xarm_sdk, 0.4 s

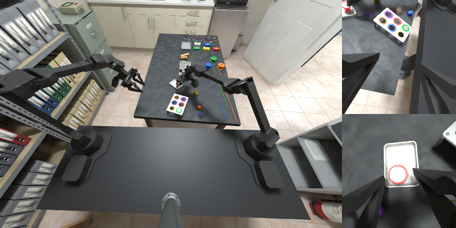R 573 -44 55, 30 41 -86, 83 -55 3, 48. L 350 189 207, -13 -65 -75, -98 0 17, 66. Camera -138 2 692, 54 2 -84, 3 -100 0
right.set_servo_cartesian([573.4, -43.8, 55.1, 178.2, -30.4, 57.2])
right.set_gripper_position(617)
left.set_servo_cartesian([350.5, 189.2, 207.3, 166.8, -39.8, -81.5])
left.set_gripper_position(850)

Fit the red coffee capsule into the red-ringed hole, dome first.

right.set_servo_cartesian([573.5, -36.6, 41.7, 177.9, -30.3, 57.8])
left.set_servo_cartesian([350.4, 189.3, 207.1, 166.8, -39.8, -81.5])
